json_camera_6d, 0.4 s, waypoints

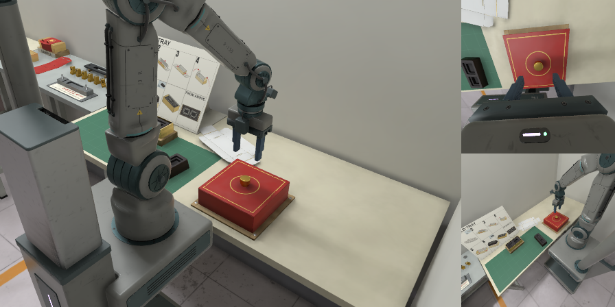R 45 -6 1078, -4 83 56, 80 36 -47, 60. Base. Camera 777, 3 -83 -56
{"arm": {"position": [0.045, -0.006, 1.078], "rotation": [0.594, -0.434, 0.678, 0.804, 0.358, -0.475], "gripper": 0.060}, "base": [0.000, 0.000, 0.000]}

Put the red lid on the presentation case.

{"done": true}
